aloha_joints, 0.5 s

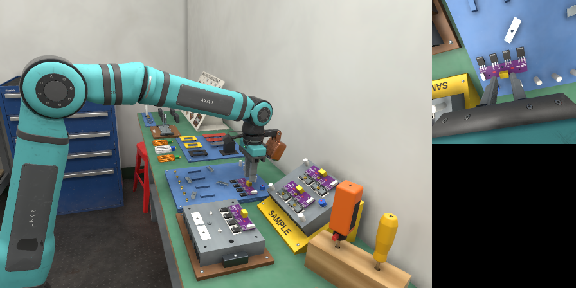R joints 31 11 95 0 74 12, 658 -359 43, 0 0 -100, 68 74 0, 27. Base. Camera -185 -689 497, 82 45 -36, 49 -87 3
[0.541, 0.187, 1.666, 0.003, 1.288, 0.202, 0.25, 0.000, 0.000, 0.000]

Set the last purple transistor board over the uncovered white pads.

[0.540, 0.195, 1.693, 0.003, 1.253, 0.204, 0.25, 0.000, 0.000, 0.000]
